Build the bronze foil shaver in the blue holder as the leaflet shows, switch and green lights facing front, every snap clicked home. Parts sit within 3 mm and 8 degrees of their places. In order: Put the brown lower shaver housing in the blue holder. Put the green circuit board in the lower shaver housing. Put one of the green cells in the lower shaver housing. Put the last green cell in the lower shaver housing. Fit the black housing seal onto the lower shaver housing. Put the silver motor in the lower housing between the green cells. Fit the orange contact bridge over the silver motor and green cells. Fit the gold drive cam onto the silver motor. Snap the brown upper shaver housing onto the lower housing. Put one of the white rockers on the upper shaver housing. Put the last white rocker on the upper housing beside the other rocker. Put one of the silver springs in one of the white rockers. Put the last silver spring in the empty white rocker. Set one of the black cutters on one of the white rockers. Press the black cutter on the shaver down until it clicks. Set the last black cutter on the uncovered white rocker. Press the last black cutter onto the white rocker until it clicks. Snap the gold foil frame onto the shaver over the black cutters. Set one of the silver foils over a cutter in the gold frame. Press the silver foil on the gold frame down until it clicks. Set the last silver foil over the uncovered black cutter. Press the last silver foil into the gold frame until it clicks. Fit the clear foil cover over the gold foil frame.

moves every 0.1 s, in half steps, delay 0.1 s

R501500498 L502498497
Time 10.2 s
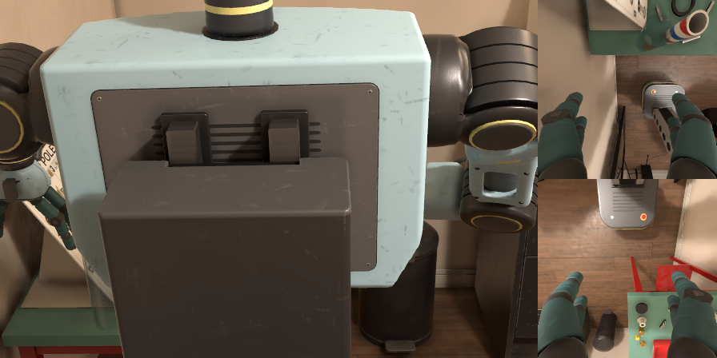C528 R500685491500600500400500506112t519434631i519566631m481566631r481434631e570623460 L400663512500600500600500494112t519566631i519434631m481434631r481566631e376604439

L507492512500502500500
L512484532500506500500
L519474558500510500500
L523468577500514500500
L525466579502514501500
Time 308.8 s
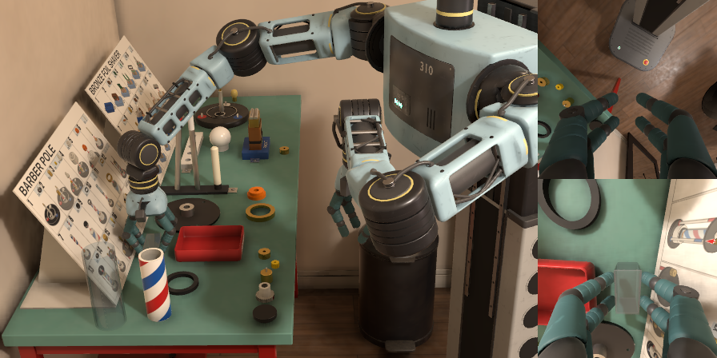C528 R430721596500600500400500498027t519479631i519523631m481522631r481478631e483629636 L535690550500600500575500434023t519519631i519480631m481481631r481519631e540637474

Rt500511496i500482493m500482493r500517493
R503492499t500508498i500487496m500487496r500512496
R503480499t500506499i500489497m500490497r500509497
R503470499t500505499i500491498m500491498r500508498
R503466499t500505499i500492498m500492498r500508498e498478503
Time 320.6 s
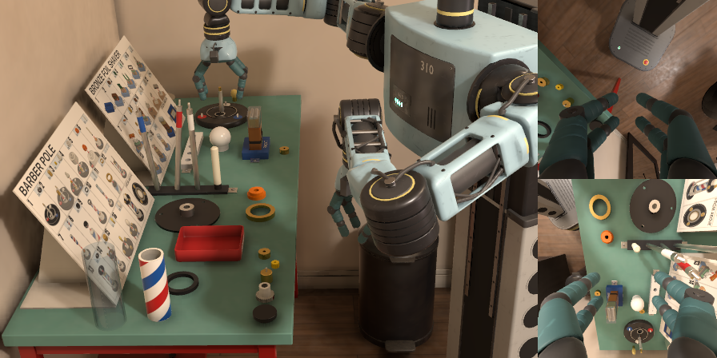C528 R467668674500600500400500504069t518457631i519543631m481543631r481458631e541624688 L535690550500600500575500434023t519519631i519480631m481481631r481519631e541637474

hold
hold
hold
hold
hold
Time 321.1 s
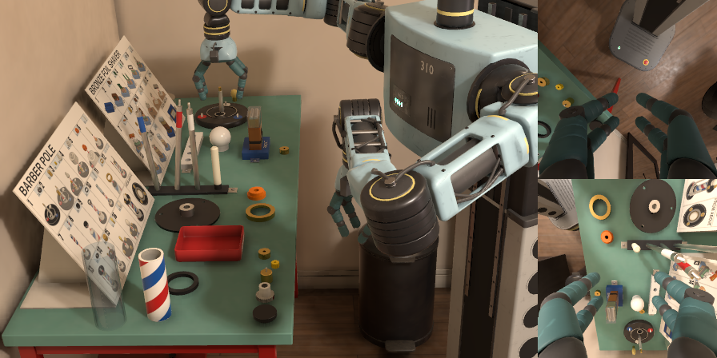C528 R467668674500600500400500504069t518457631i519543631m481543631r481458631e541624688 L535690550500600500575500434023t519519631i519480631m481481631r481519631e541637473

done
